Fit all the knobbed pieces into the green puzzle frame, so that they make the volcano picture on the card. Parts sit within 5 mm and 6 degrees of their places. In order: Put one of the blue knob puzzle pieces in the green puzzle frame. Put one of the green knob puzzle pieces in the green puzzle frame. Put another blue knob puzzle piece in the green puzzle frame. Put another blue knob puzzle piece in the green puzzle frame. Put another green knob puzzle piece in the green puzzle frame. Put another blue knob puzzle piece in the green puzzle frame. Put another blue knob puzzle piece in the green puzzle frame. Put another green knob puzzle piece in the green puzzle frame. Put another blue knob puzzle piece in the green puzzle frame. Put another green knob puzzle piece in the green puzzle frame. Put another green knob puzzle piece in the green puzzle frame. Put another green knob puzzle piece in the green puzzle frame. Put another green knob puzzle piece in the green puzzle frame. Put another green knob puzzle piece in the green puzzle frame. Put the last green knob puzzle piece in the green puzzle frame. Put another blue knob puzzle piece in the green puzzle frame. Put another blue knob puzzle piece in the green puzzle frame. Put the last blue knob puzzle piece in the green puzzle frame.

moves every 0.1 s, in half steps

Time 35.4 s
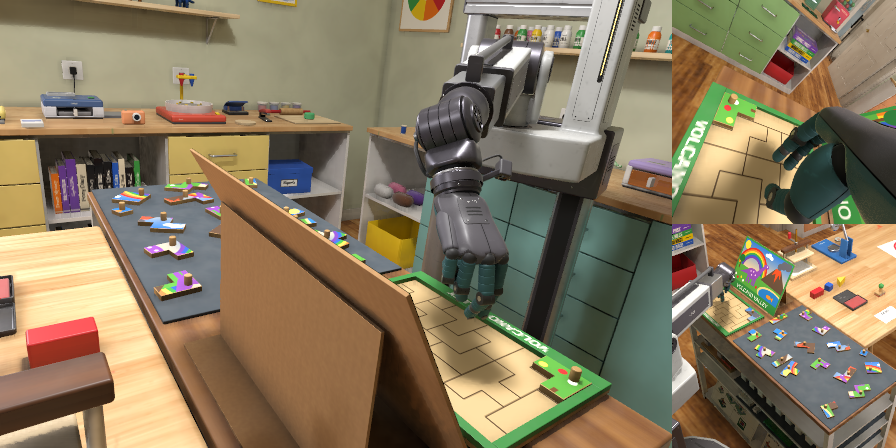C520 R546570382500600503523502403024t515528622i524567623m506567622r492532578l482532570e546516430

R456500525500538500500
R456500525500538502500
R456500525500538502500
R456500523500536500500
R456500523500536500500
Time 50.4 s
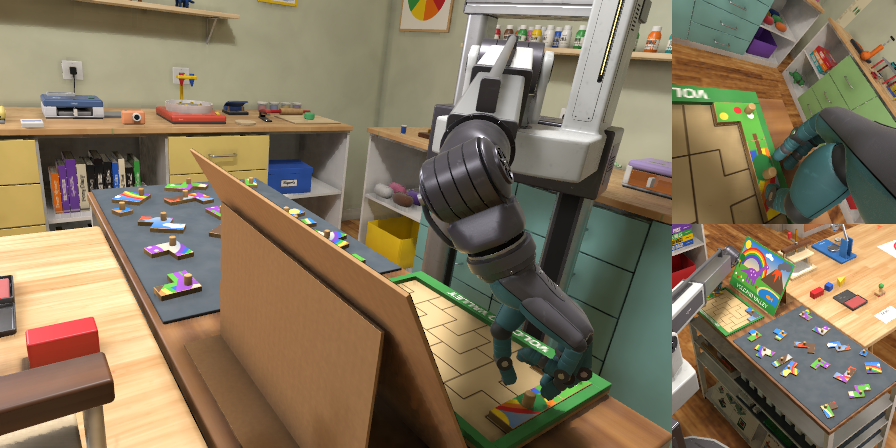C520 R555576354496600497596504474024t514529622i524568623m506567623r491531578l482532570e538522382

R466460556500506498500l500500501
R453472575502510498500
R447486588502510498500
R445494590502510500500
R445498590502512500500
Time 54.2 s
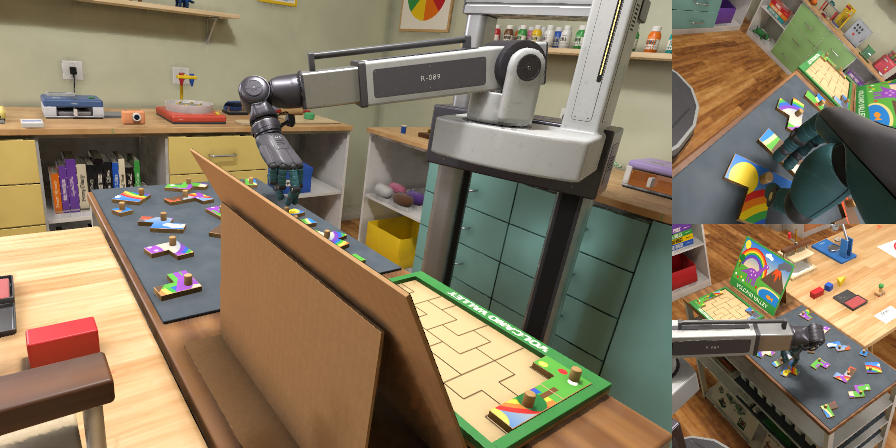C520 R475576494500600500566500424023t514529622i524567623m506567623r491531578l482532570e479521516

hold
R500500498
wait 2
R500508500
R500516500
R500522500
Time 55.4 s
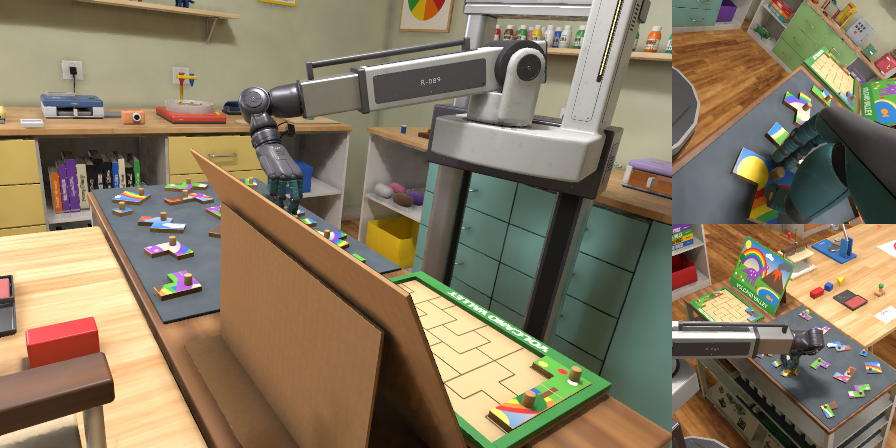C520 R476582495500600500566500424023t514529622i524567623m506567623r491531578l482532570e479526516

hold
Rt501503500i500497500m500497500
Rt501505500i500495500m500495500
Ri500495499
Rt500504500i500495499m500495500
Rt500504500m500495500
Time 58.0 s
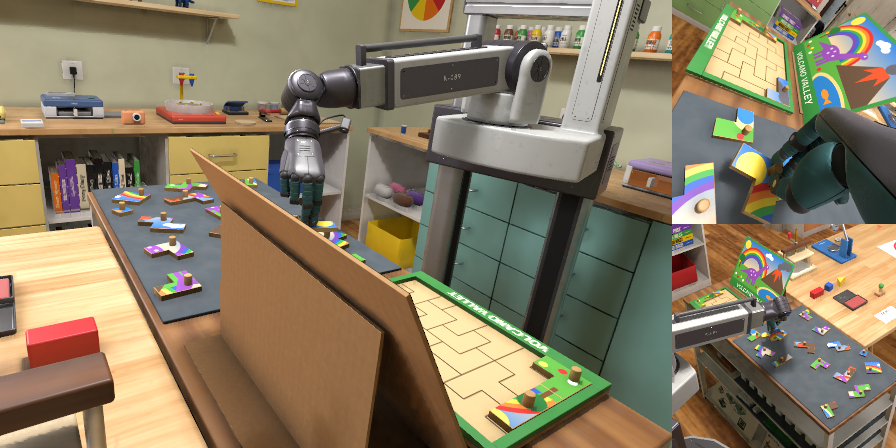C520 R491570447501600502513501401003t515540622i523562623m506553623r492530572l483531564e504515487

R546500399498538500500
R548502399498538502500
R548502401498538502500
R550500402498538500500
R550500402498538500500
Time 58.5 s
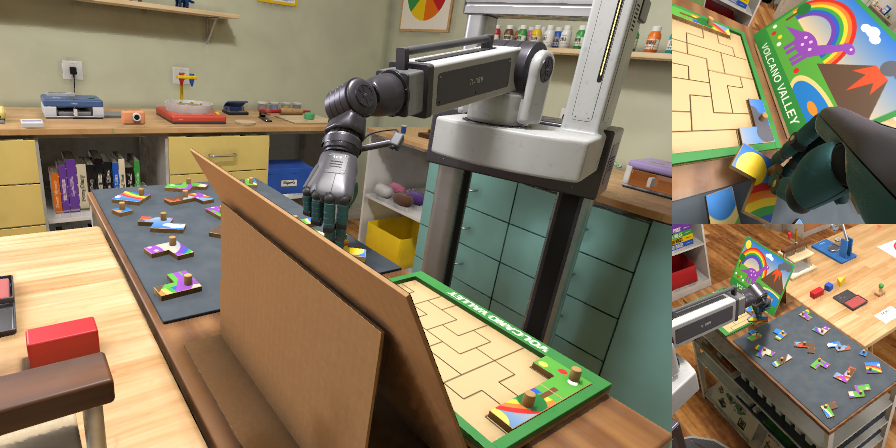C520 R504570421501600502478502403003t515540622i523562623m506553623r492530572l483531564e522515467

R552500400500538500500
R552500400500538500500
R552500402498538500500
R552502404498538500500
R552502402500538500500i500497499m500499499
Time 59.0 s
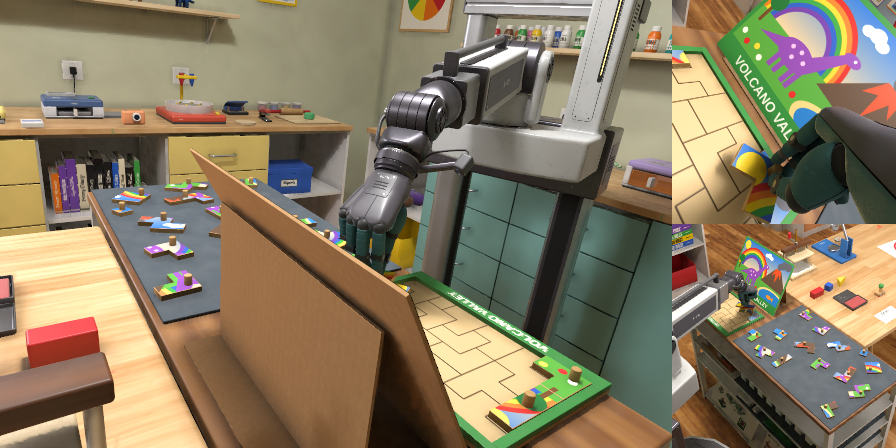C520 R518570395501600502445502416003t515540622i523562623m506553623r492530572l483531564e540515443

R552500402500538500500
R552500402498538500500
R550500402498538500500
R548500403500538500500
R548502403500538500500
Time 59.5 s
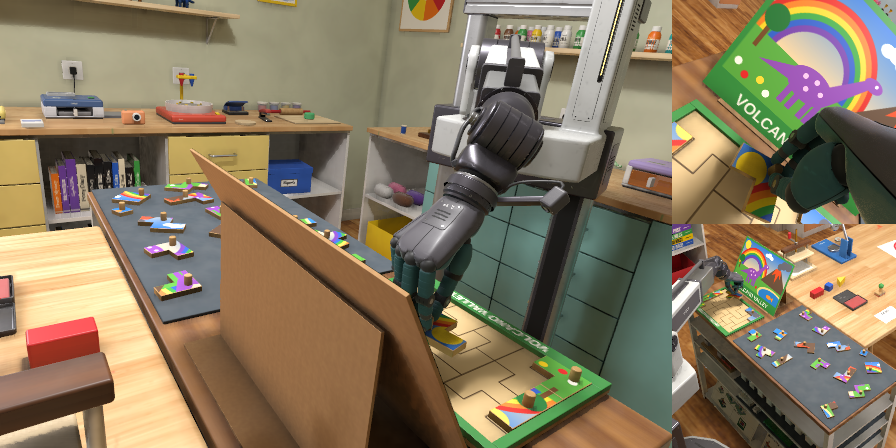C520 R531570368502600502420502441002t515540622i524562622m506552622r492530572l483531564e557516414

R545508411500534500500
R538514422498530500500
R526520441498524500500
R516522462500514498500
R506518483500506498500
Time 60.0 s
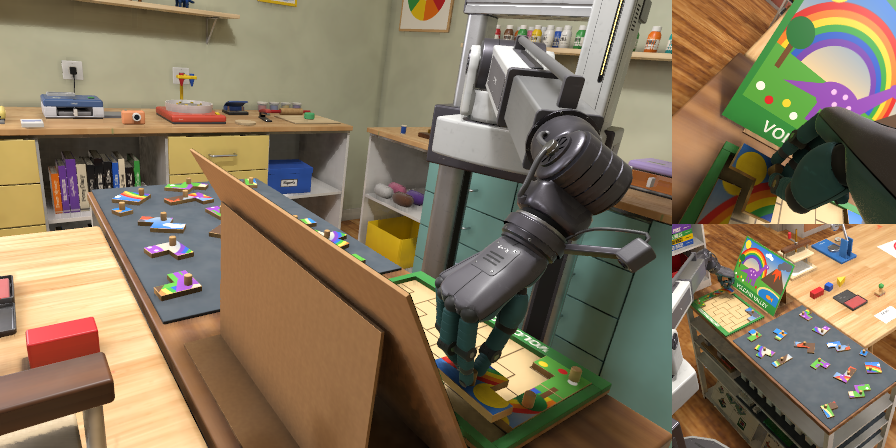C520 R539574352502600501409502459002t515540622i524562622m506552622r492530572l483531564e567520391

R502508496t500503499m500501501
hold
hold
hold
hold
hold
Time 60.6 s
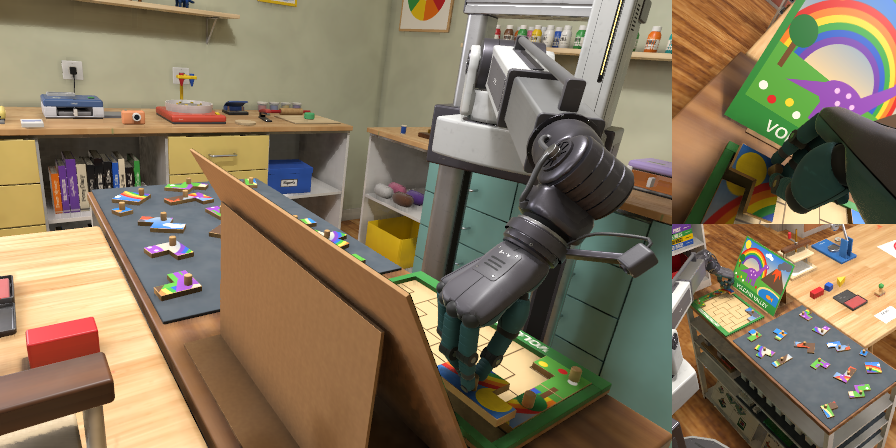C520 R540575352502600501409502460002t515540622i524562622m506553623r492530572l483531564e567521390

R496498502
hold
hold
hold
R500506502502500500500
R501512506504498502500
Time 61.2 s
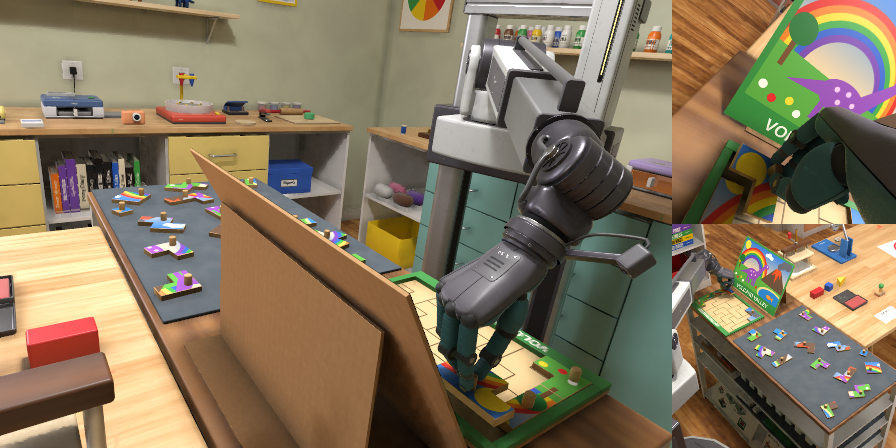C520 R539576352502600502409502460002t515540622i524562622m506553623r492530572l483531564e567521391

R498518504t502503500m500499500
R498520502
R498518500
R498514500
R498510496
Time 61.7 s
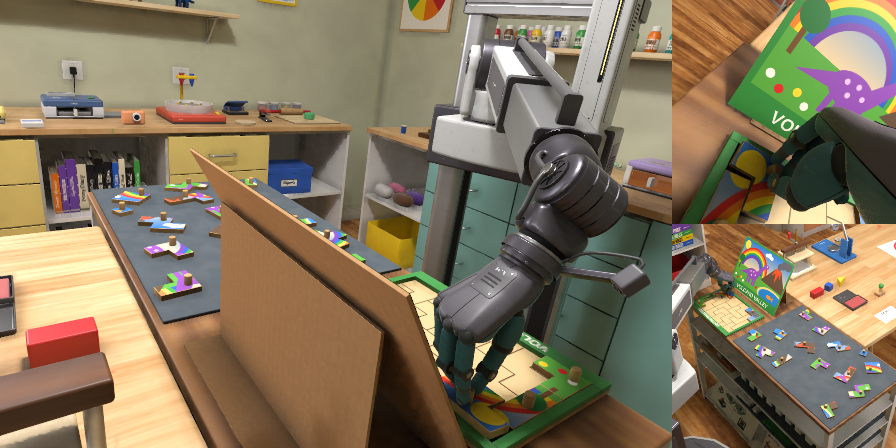C520 R539580353501600503409502459002t516539623i524562622m506552623r492530572l483531564e567525391

R497506492500498500500
R497506494
R498504498
hold
hold
Ri500498500
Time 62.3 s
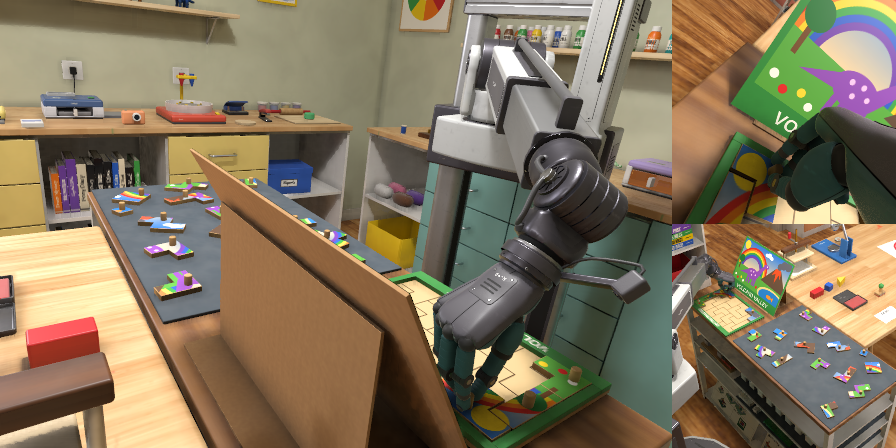C520 R539581352501600503409502458002t516539623i524562622m506552623r492530572l483531564e567526390

Rt500501500i500499500r500500499
Rt500499500i500501500r500500501
Rm500501500r499500500
Rt500499500i500501500m500502500r500500499
Rt500499500i500502500r500500499
Rt500497500i500504500m500504500
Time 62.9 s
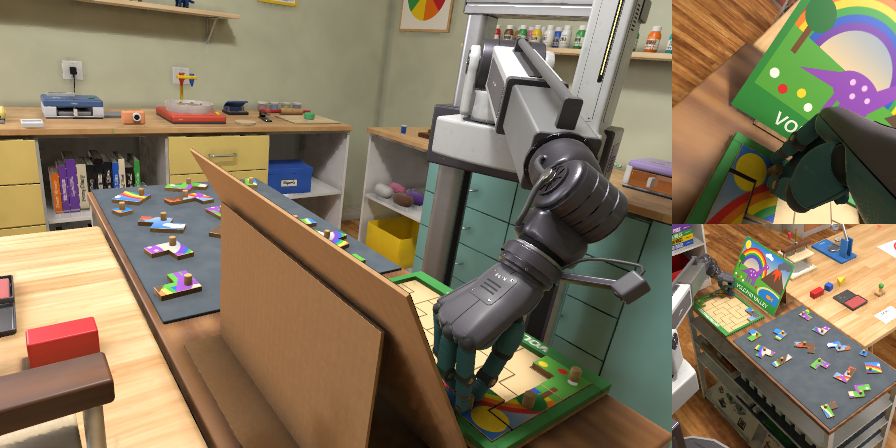C520 R539581352501600503409502458005t515538623i524563623m506553622r492530572l483531564e567526390

Rt500492499i500508500m500511500r500500502l500500502
Rt500491499i500509500m500516500r500501503
R498500500m500510500l500501505
Rr499501503
Ri499500500r499501503
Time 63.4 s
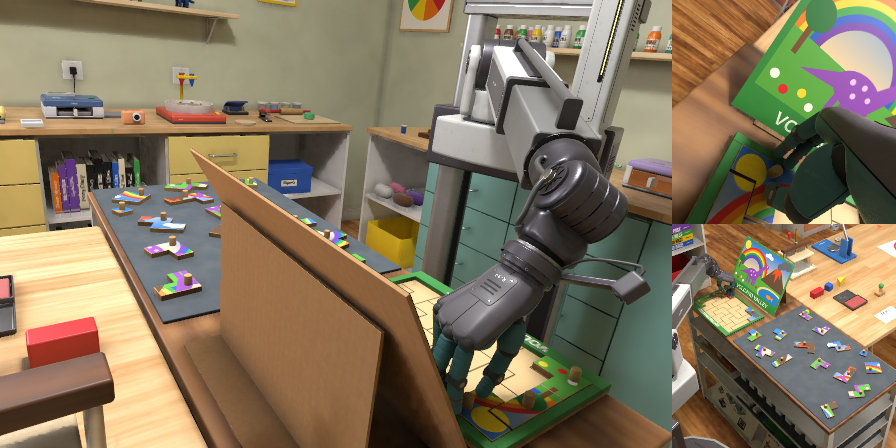C520 R539581352501600503409502458027t515529622i524573623m506568623r492531576l482531568e567526390

R498498500i500498500l500501502
R498484500l500501502
R494466505i500497500
R482456524500506500500
R467456546500512500500i500497500
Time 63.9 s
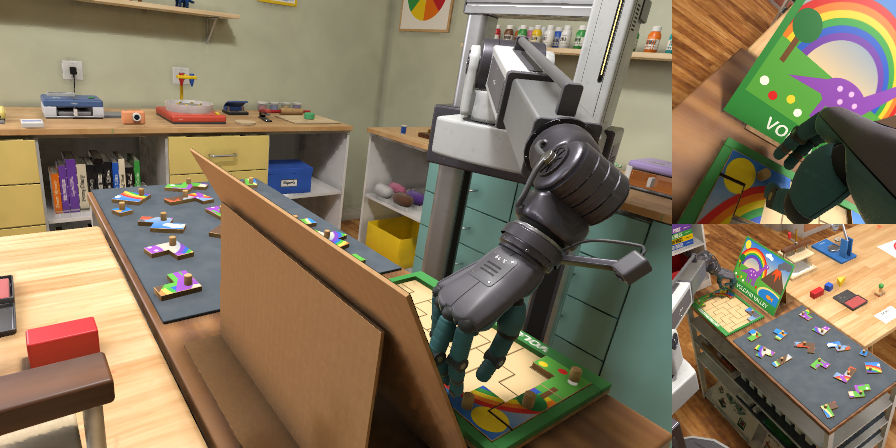C520 R539577352501600503409502458026t515528622i524570623m506568623r491532578l482532570e566521391

R452468565500516498500i500497500
R442480578500518500500
R436490585500520500500
R435496587500520500500
R435500587502520500500
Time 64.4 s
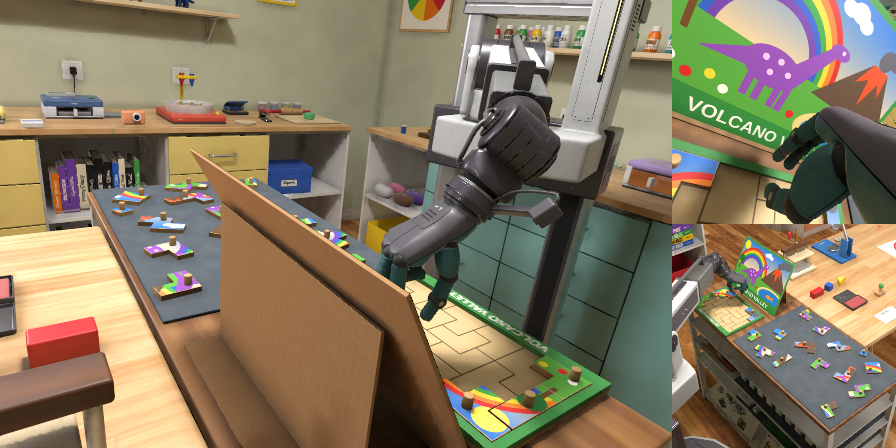C520 R523570374502600501403502475024t515528622i524567623m506568623r491532578l482532570e556516408

R435502587502520500500
R435500587500520502500
R435500587500520502500
R435500587502522502500
R435500587502522500500
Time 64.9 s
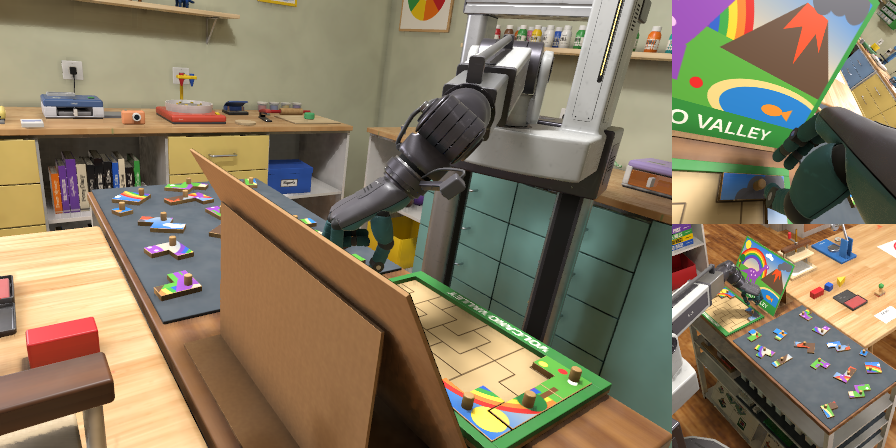C520 R507570398502600501400502494024t515528622i524567623m506568623r491532578l482532570e544516425

R437500587500520500500
R437500587500520502500
R436500585502520502500
R434500585502520500500
R435502587500520500500
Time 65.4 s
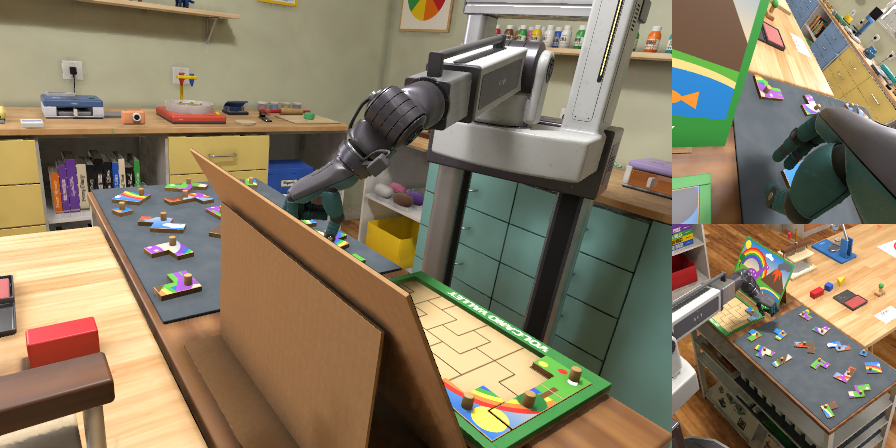C520 R490570422502600501401502512024t515528622i524567623m506568623r491532578l482532570e531516442

R435502587500522502500
R437500587502522502500
R436500585502520502500
R436500585502520502500
R434500585502520500500
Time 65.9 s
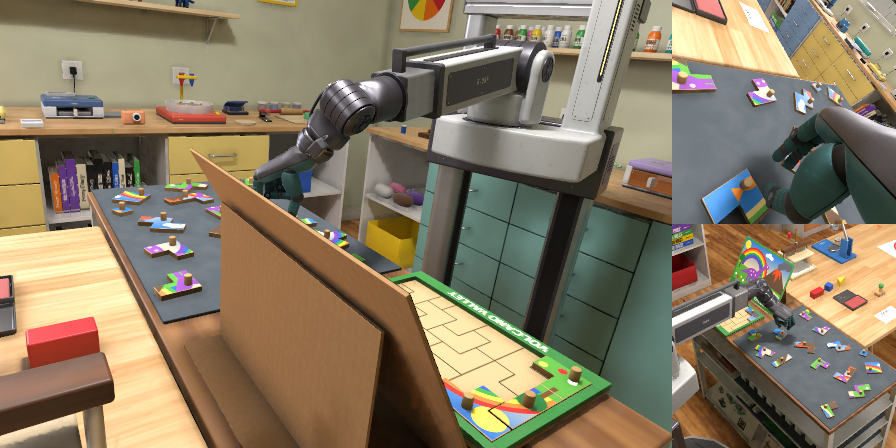C520 R474570445502600500405502531024t515528622i524567623m506568623r491532578l482532570e518516457

R435500587500520500500
R435502587500522502500
R436502585502522502500
R436500585502520502500
R436500585502520502500
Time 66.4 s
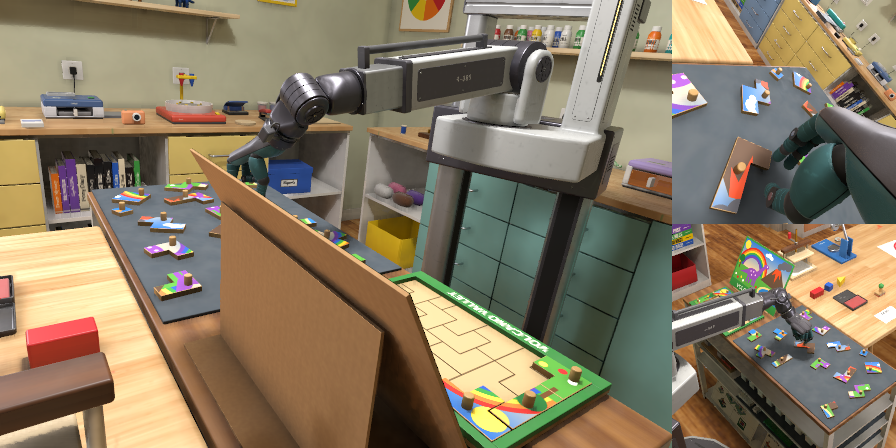C520 R457570469502600500413502549024t515528622i524567623m506568623r491532578l482532570e503516472

R436500585502520502500
R434500585500520502500
R435500587500520502500
R436500585502522502500
R436500585502522502500
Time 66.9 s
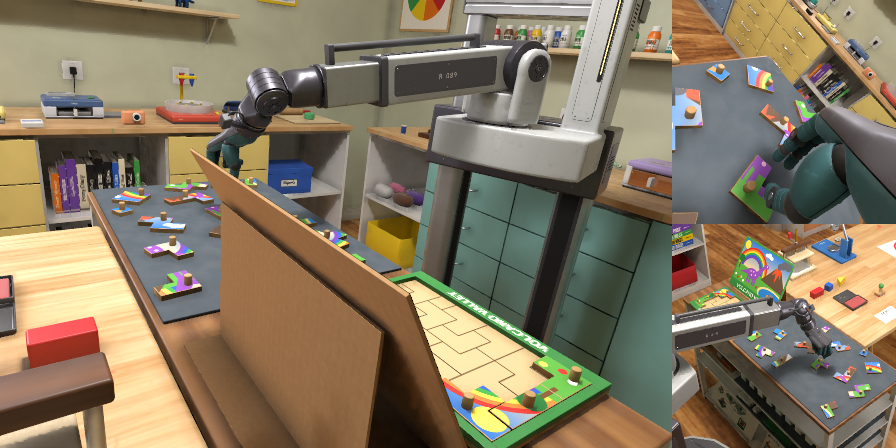C520 R441570493501600499423501564024t515528622i524567623m506568623r491532578l482532570e487516487

R436500585502520500500
R436500585502520500500
R436500585502520502500
R434500585502520502500
R434502585502520502500
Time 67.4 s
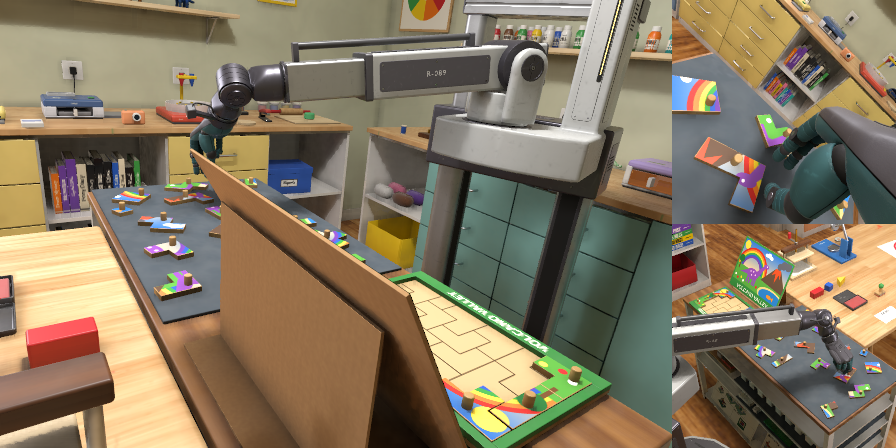C520 R424571516501600500437501578024t515528622i524567623m506568623r491532578l482532570e468517503

R438504583500520502500
R445510574500518502500
R454518561502516502500
R470522539502510502500
R484520520
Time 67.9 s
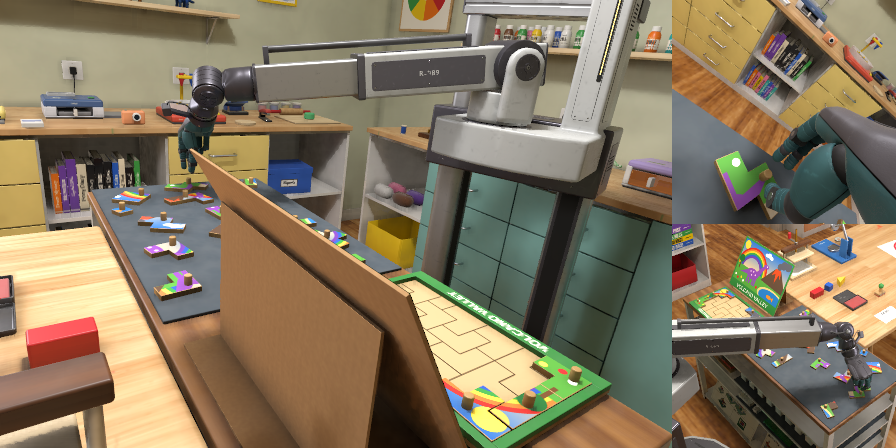C520 R411574535500600500449500586024t515528622i524567623m506568623r491532578l482532570e453520516

R493512507502502500500
hold
hold
hold
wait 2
R502500496
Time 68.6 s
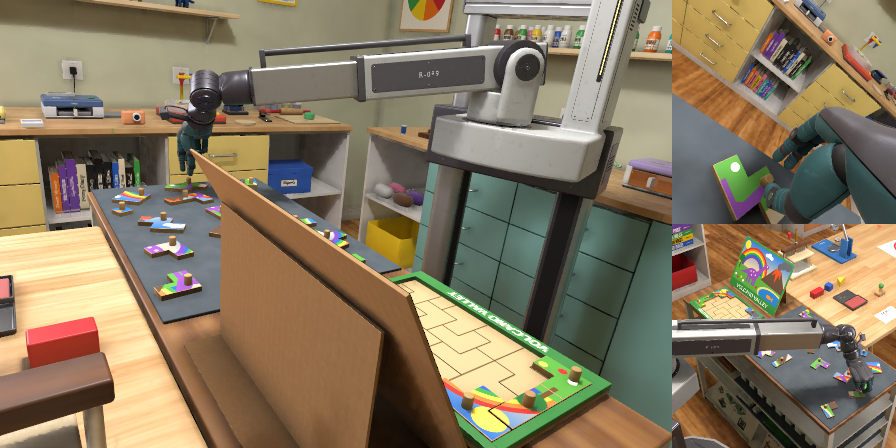C520 R410576536500600500450500587024t515528622i524567623m506568623r491532578l482532570e452522516

hold
hold
hold
R502510498
R502518498
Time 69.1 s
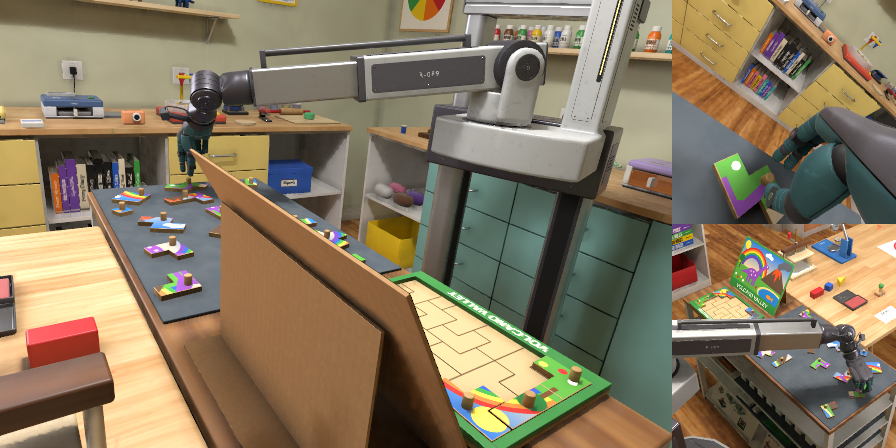C520 R411576535500600500450500587024t515528622i524567623m506568623r491532578l482532570e452522516

R500522498
R500522500
R500518500
R500512498
R500506498
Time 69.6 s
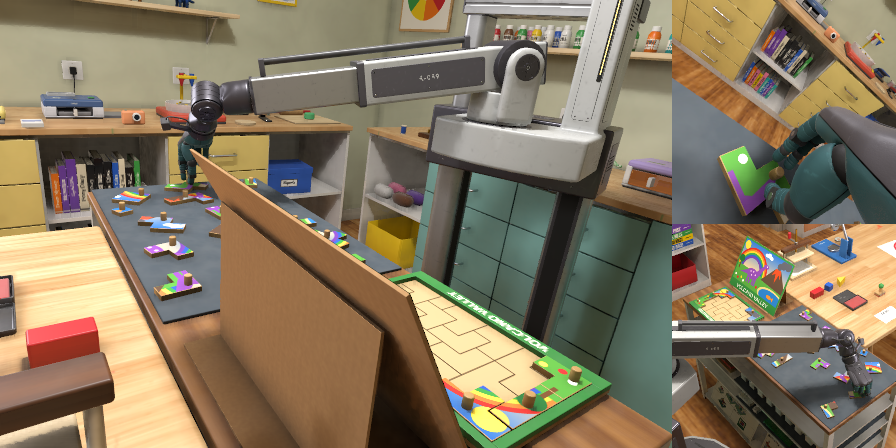C520 R411582536500600500450500587024t515528622i524567623m506568623r491532578l482532570e452527516

hold
hold
Rt500501500i500498500m500499500
Rt500504500i500495500m500496500
hold
Rt500504500i500495499m500496500
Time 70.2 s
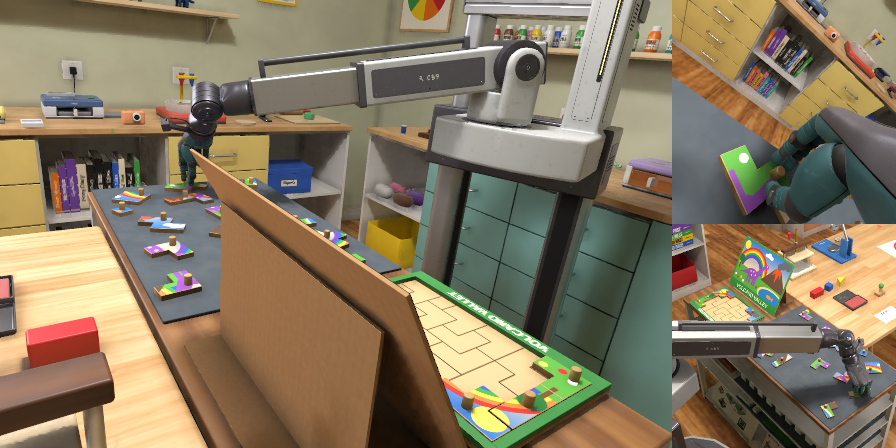C520 R411582536500600500450500587018t515531622i524563623m506564623r491532578l482532570e452527516

Rt500504500i500495499m500496500
Rt500504500m500496500
Rt500504500i500499500m500496500
Rt500504500m500496500
Rt500504500i500499500m500496500
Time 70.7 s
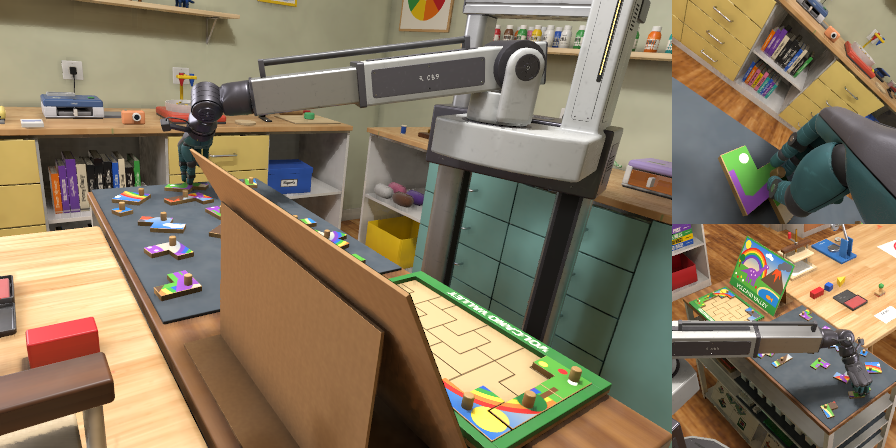C520 R411582536500600500450500587007t515536622i524559622m506559623r491532578l482532570e452527516

Rt500499500i500496499m500496500
Rm500501500
Rt500502499i499500500m500499499
Rt500507498m500498499r500499497l501500499
Rr500499496l501499497
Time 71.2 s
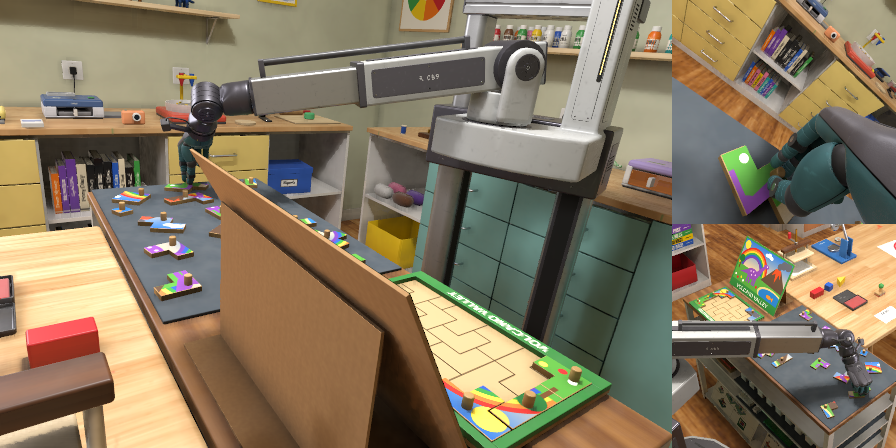C520 R411582536500600500450500587006t515537622i523558622m506557623r491531577l482532569e452527516

R500498498t500505499i500498500l501499496
R500482498r500499496
R502466496m500497499r500499496l501500498
R508454483500492500500r500499496
R517450466500482500500
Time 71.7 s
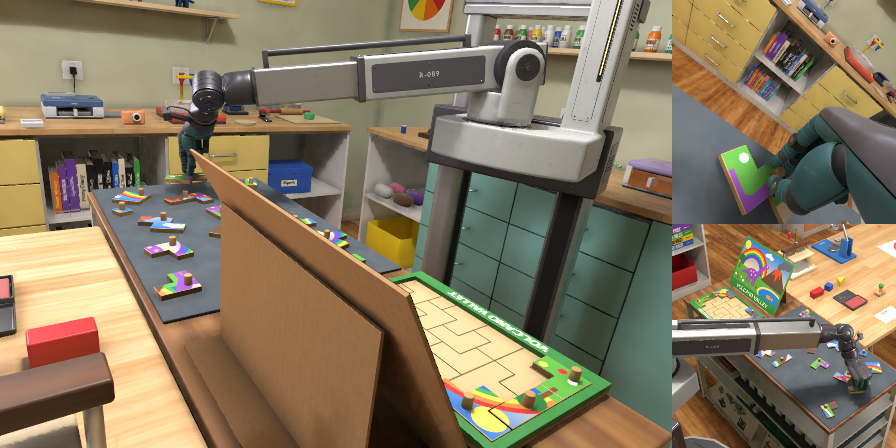C520 R412574533500600500446500584005t515537622i523558622m507557623r491530573l482531565e454522515

R527460447498472500500
R535476432498466500500
R539490428500464500500
R541498425500462500500
R541500429498462500500
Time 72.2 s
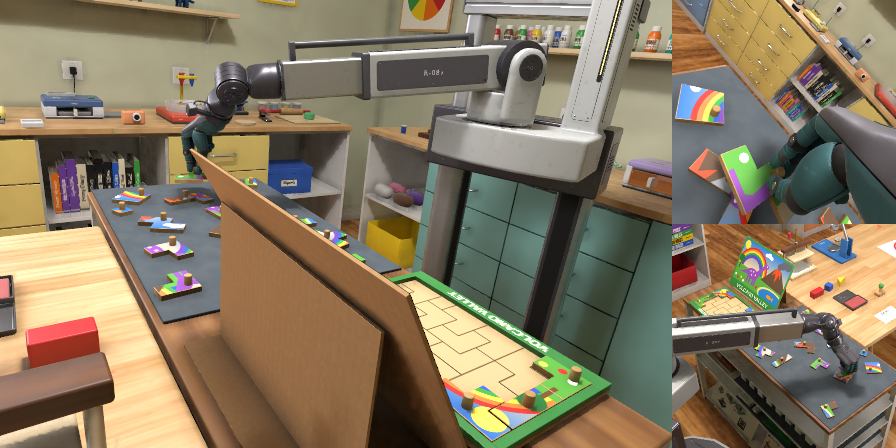C520 R420570517500600500425500566005t515537622i523558622m507557623r491530572l482531564e468516506

R543500429498462500500
R543500431500462498500
R543500431500462498500
R545500431498462500500
R545500433498464500500
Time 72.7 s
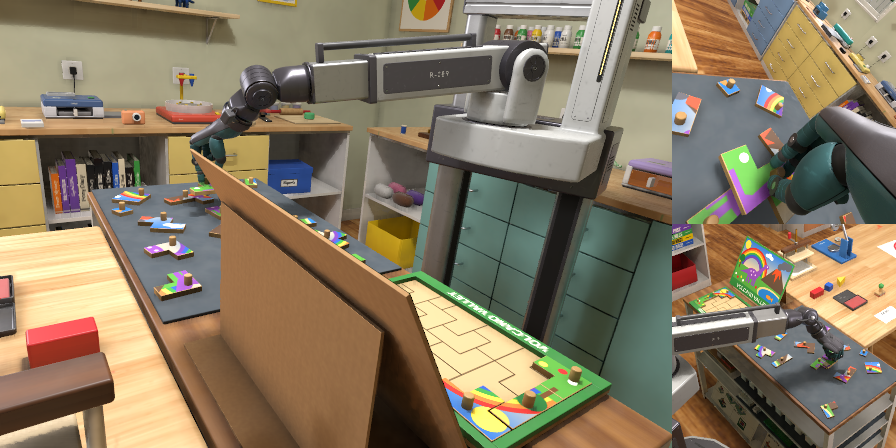C520 R432570499500600500407500536005t515537622i523558622m507557623r491530572l482531564e483516499

R546500435498464498500
R548500435498462498500
R548500435498462498500
R548502437498462500500
R550502437500462500500
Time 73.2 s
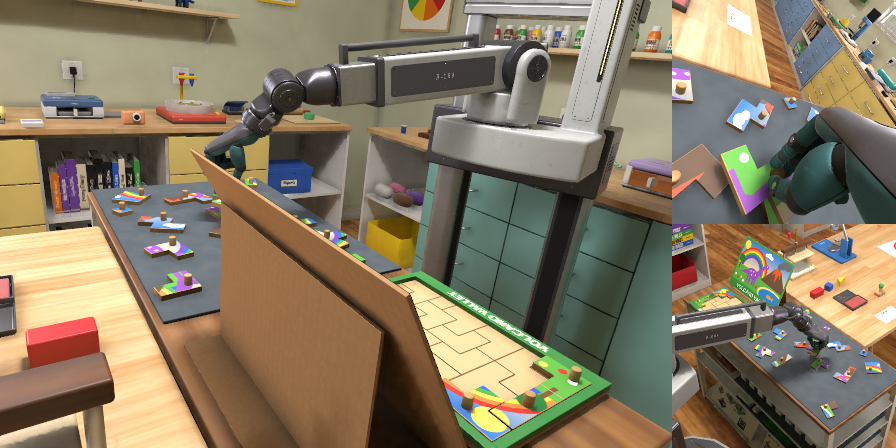C520 R446570480500600500400500498005t515537622i523558622m507557623r491530572l482531564e495516494

R550500437500462498500
R550500439498462498500
R550502439498462498500
R552502438498462498500
R552500440500462498500
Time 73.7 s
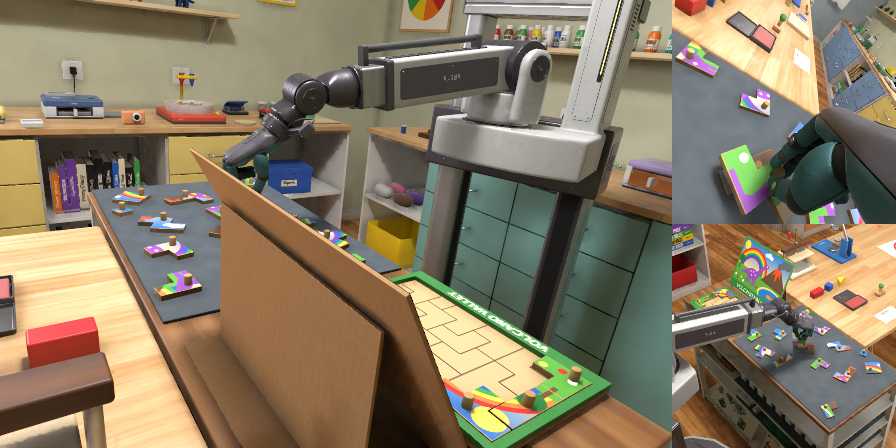C520 R458570464501600500406501467005t515537622i523558622m507557623r491530572l482531564e505515488

R552500442500462498500
R552500440498462498500
R554502440498462498500
R554502440500462496500
R554500442500464496500
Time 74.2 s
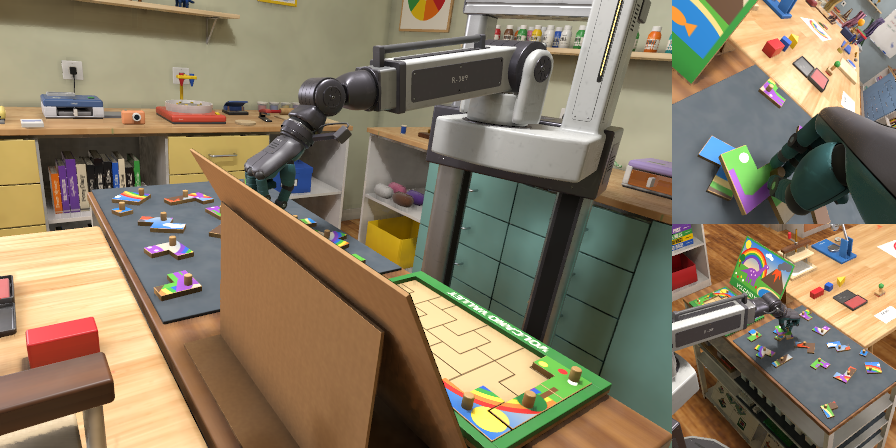C520 R474570447501600501425502434005t515537622i523558622m507557623r491530572l482531564e512515482

R554500442498462498500
R557500444498462498500
R557500444500462498500
R557500444500462498500
R557502444500462498500
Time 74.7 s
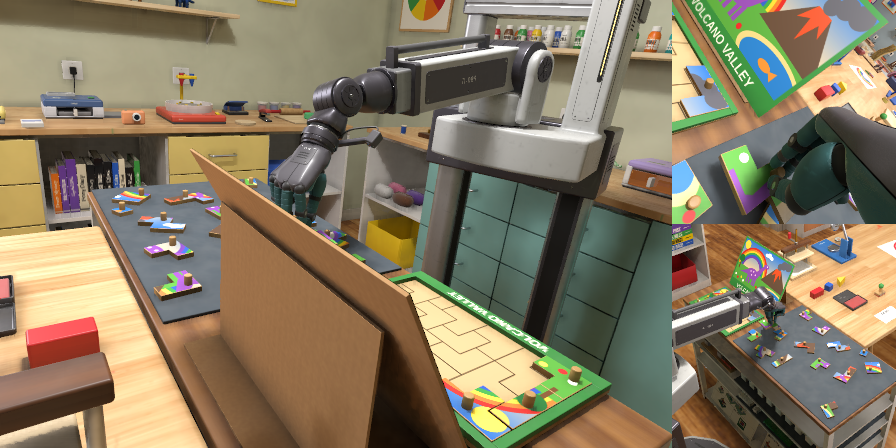C520 R489570432501600502452502412005t515537622i523558622m507557623r491530572l482531564e518515473

R557502446500462496500
R557500446500462496500
R559500446500462498500
R559500446498462498500
R559502446500462498500
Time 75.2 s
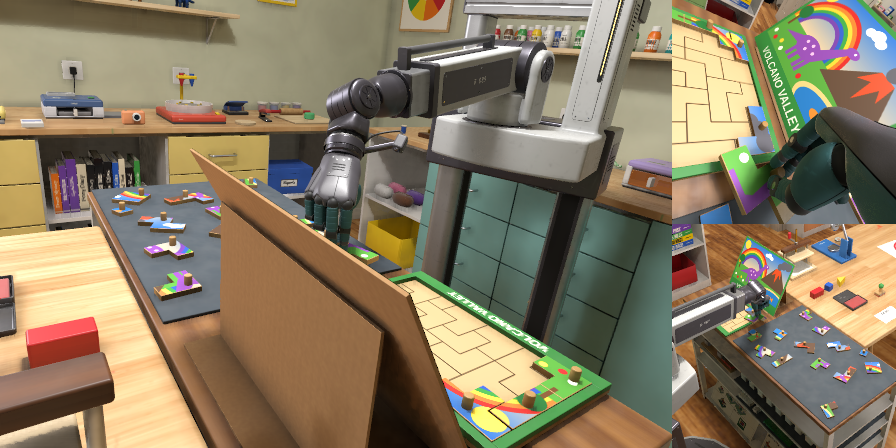C520 R505570417500600502486502401005t515537622i523558622m507557623r491530572l482531564e522515463

R559502446500462498500
R559500446500462496500
R559500448500462496500
R559502448500462498500
R561502447500462498500
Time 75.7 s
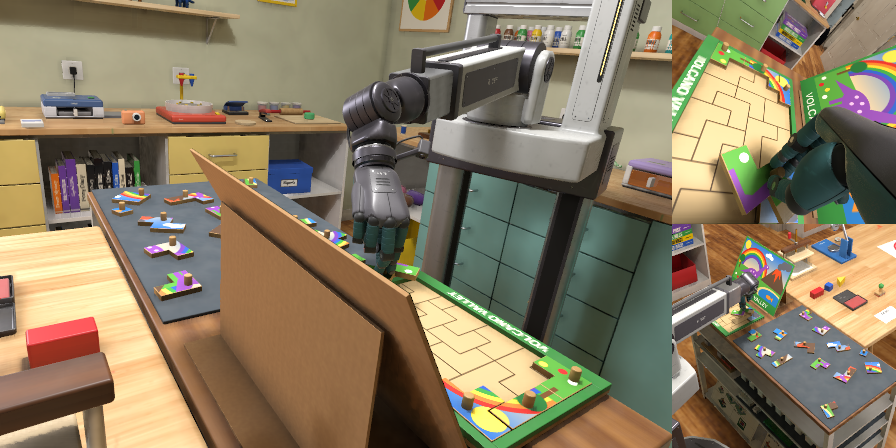C520 R521570403500600503521503402005t515537622i523558622m507557623r491530572l482531564e527515449

R561500447500462498500
R559500448500462498500
R559500448500462498500
R561500449500464498500
R561500449502464498500
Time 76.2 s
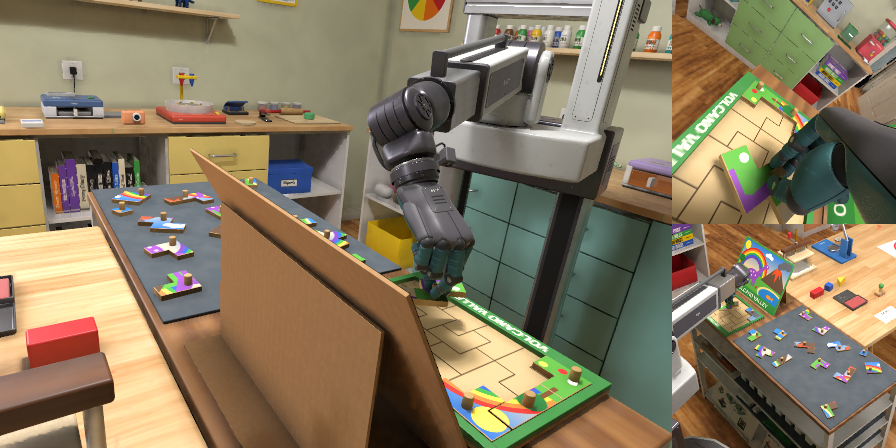C520 R538570389499600503553503415005t515537622i523558622m507557623r491530572l482531564e533515432

R561498449502462498500
R561498449500462498500
R561500449500462498500
R561502449500462498500
R559504452500464500500
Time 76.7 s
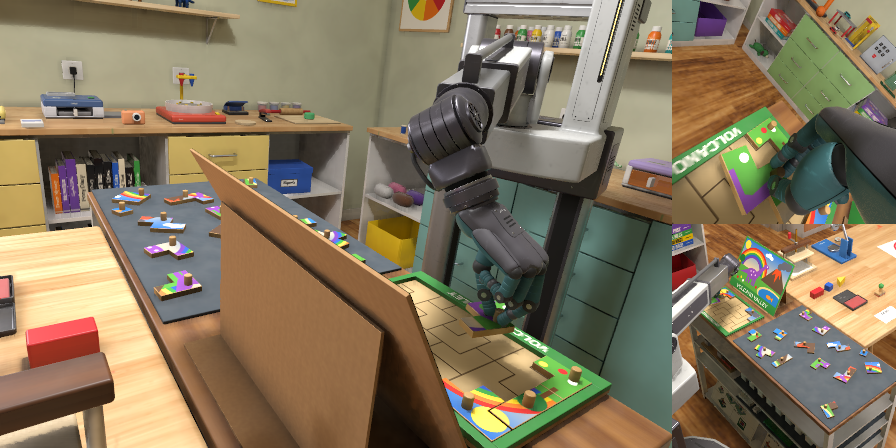C520 R555570375498600504579504439005t515537622i523558622m507557623r491530572l482531564e541516412

R552512456500468500500
R544518463500472498500
R530522475500482498500
R517522486500490498500
R506514495
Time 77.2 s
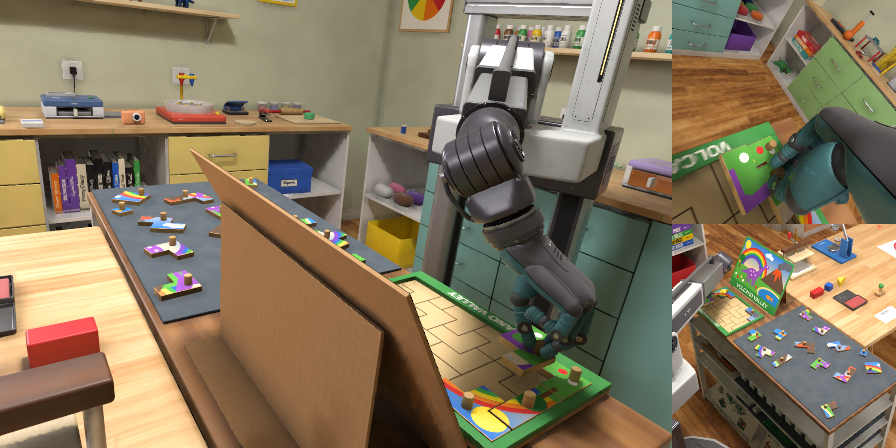C520 R564575368498600504589504455005t515537622i523558622m507557623r491530572l482531564e547520399

hold
R498500500498500500500
hold
hold
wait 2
R496498502
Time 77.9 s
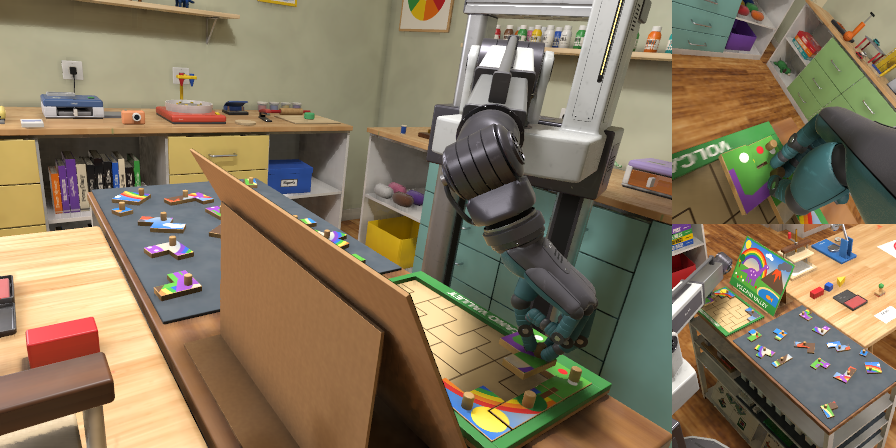C520 R564575368498600503589503455005t515537622i523558622m507557623r491530572l482531564e547521399

hold
R496498502
hold
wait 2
R498506500500496500500
R498514502498492498500
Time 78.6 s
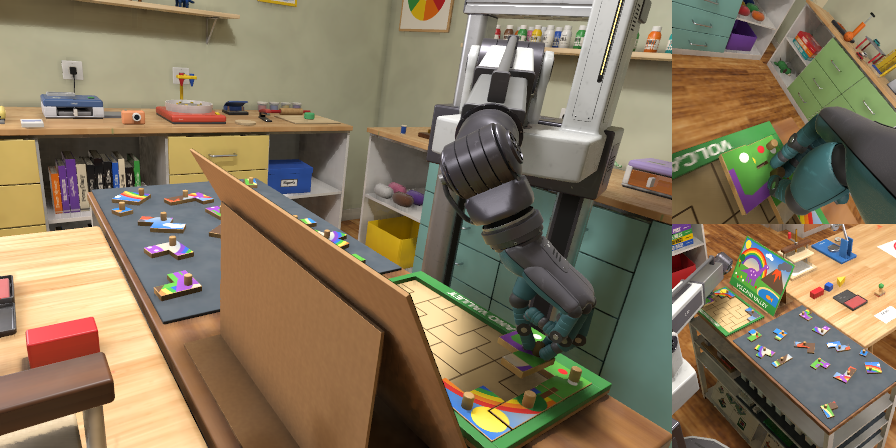C520 R564576368498600503590503456005t515537622i523558622m507557623r491530572l482531564e547521399

R498518502
R498518500
R498516500
R500514500
R504510500
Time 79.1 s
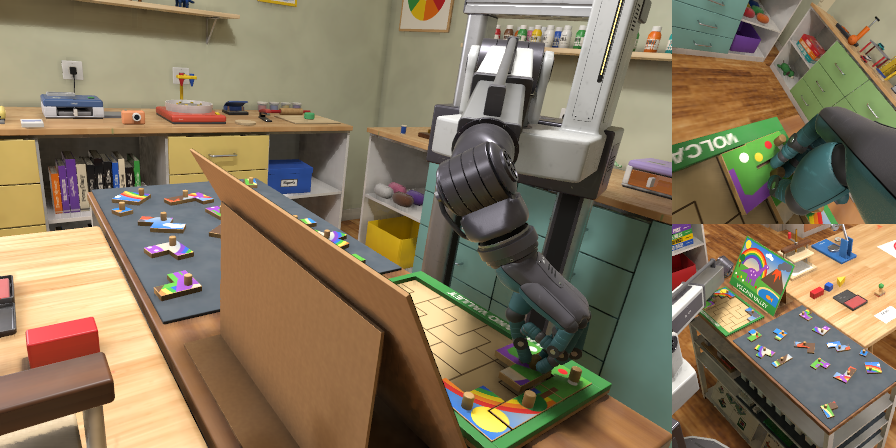C520 R564580368498600502591502458005t515537622i523558622m507557623r491530572l482531564e547525399

R508506499
R504506500
hold
R498502500
hold
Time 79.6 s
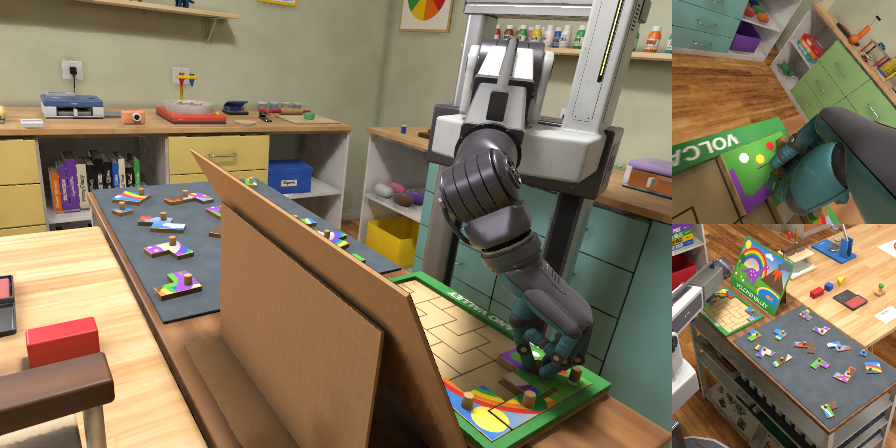C520 R565582368498600502591502458005t515537622i523557622m507557623r491530572l482531564e548526398

hold
Rt501503499i501500500l501500500
Rt500501500i501500500m500499500r500500499l501500500
Rt500499500i500501500m500501500r500500501l500500501
Rr500500501l500500501
Rt500499500m500502500r500500499
Ri500502501r500500499
Rt500497500i500504501m500503500
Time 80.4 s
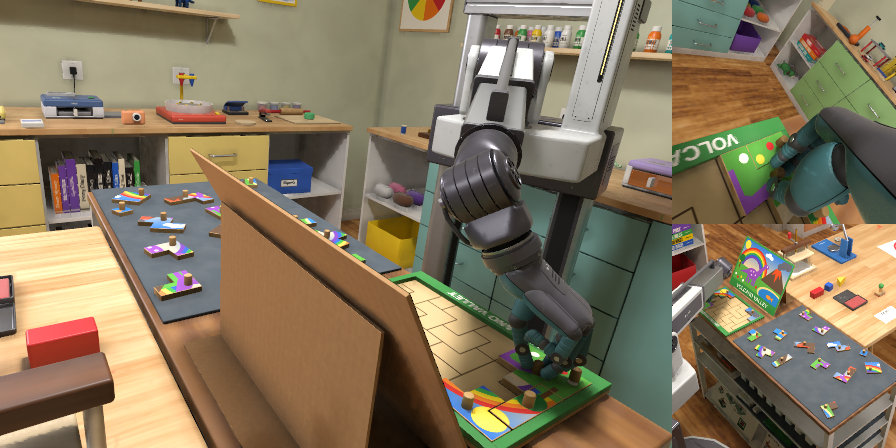C520 R565582368498600502591502458009t515535623i524559622m507559623r492530573l482531565e548526398

R498500500t500494500i500507501m500507500r500500501l500501502
Rt500493500i500507501m500508500r500501503
Rt500495499i500505500l500501502
Ri500502500r500501503l500501502
Rl500501504
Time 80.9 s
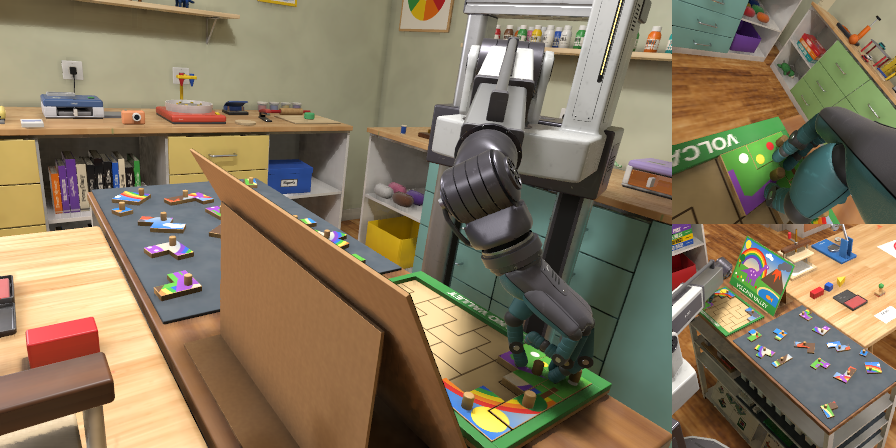C520 R565582368498600502591502458024t515528622i524567623m507567623r492531576l482532567e548526398

hold
Rr500500501
R498496500
R498482500
R494468505
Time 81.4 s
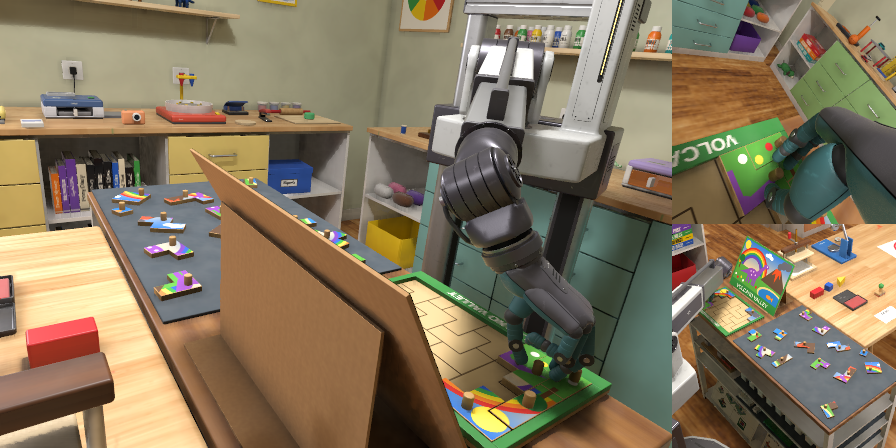C520 R565581368498600502591502458024t515528622i524567623m507567623r492531578l482532570e548525398

R484456522500502500500
R470452541500506500500
R454464563500508500500
R444478576500510498500
R438488583500512498500
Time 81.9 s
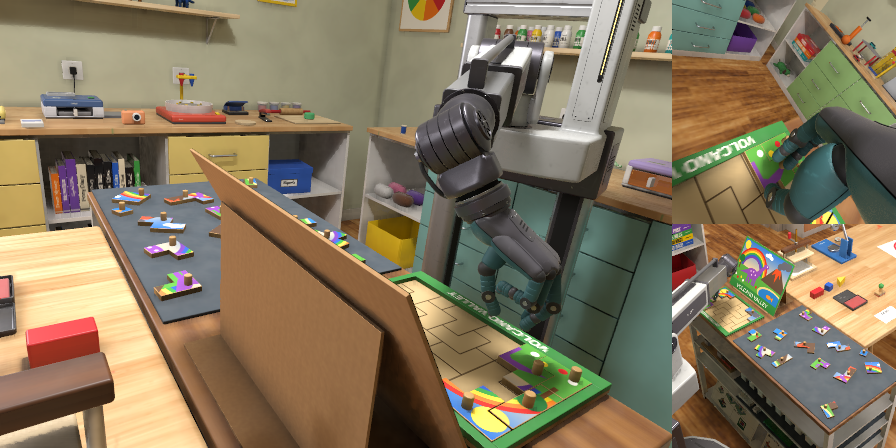C520 R557571380499600501588502453024t515528622i524567623m507567623r492531578l482532570e541517412

R436496585500512500500
R436500585502510500500
R436500585502510500500
R437500587500510500500
R437502587500510500500
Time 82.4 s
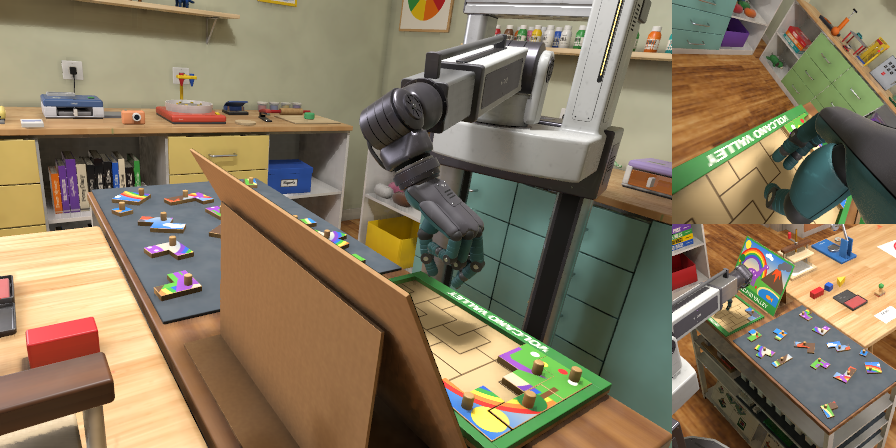C520 R540570404500600500583501444024t515528622i524567623m507567623r492531578l482532570e529516436

R436502585502512500500
R436502585502512502500
R438500585502510502500
R438500585502510500500
R436502585502512500500
